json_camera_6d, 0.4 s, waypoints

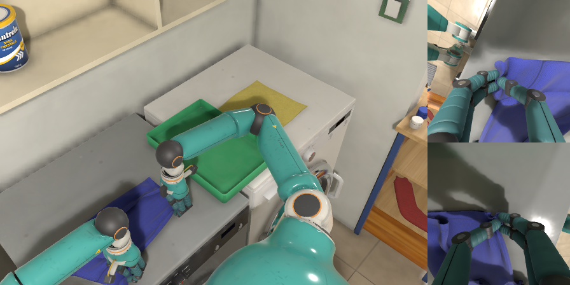R -108 192 1185, 1 69 72, 73 48 -48, 0, tips 0 -5 142, 12 7 145, -12 7 145. L -220 338 1043, 0 69 72, -96 -19 19, 0, tips 0 6 143, 12 -7 145, -12 -6 145. Base. Camera 1003, -1 -69 -72
{"right": {"position": [-0.108, 0.192, 1.185], "rotation": [0.680, -0.533, 0.503, 0.733, 0.484, -0.478], "gripper": 0.000, "thumb": [0.000, -0.005, 0.142], "index": [0.012, 0.007, 0.145], "middle": [-0.012, 0.007, 0.145]}, "left": {"position": [-0.220, 0.338, 1.043], "rotation": [-0.266, 0.697, -0.666, -0.964, -0.191, 0.186], "gripper": 0.000, "thumb": [0.000, 0.006, 0.143], "index": [0.012, -0.007, 0.145], "middle": [-0.012, -0.006, 0.145]}, "base": [0.000, 0.000, 0.000]}

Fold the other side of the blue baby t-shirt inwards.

{"right": {"position": [-0.110, 0.186, 1.181], "rotation": [0.681, -0.535, 0.499, 0.732, 0.472, -0.492], "gripper": 0.001, "thumb": [0.000, 0.002, 0.139], "index": [0.012, -0.001, 0.142], "middle": [-0.012, -0.001, 0.142]}, "left": {"position": [-0.225, 0.322, 1.034], "rotation": [-0.298, 0.685, -0.665, -0.954, -0.204, 0.218], "gripper": 0.000, "thumb": [0.000, -0.003, 0.139], "index": [0.012, 0.002, 0.142], "middle": [-0.012, 0.003, 0.141]}, "base": [0.000, 0.000, 0.000]}
